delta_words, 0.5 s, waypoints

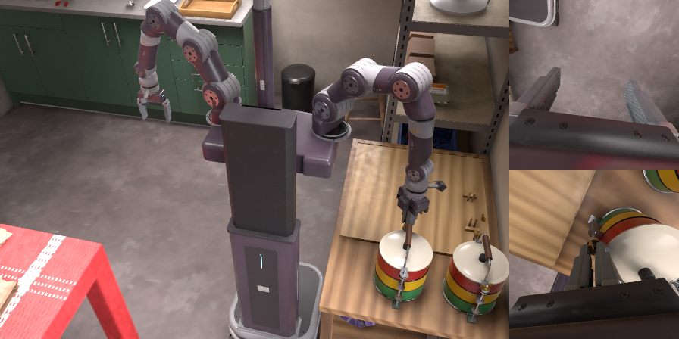R 437 1199 1065, 1 100 -1, 40 -1 -91, 10. L -453 1129 1606, 0 100 0, -96 0 27, 94. Base. Camera 1396, -3 67 75, 100 5 0

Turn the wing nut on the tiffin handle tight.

R up 8 cw 47 close 1 L right 0 tipaway 0 B500500500
